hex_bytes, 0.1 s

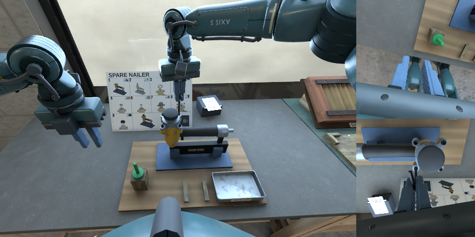R 4 283 416, 0 100 -1, -96 0 -27, 4. L -218 302 243, 1 100 1, 100 -1 6, 24. Base. Head -3 42. Camera 592, 0 67 74, 100 0 0

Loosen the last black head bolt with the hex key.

8008008007F87FC571FF2800800800800800800C8C800800800800800
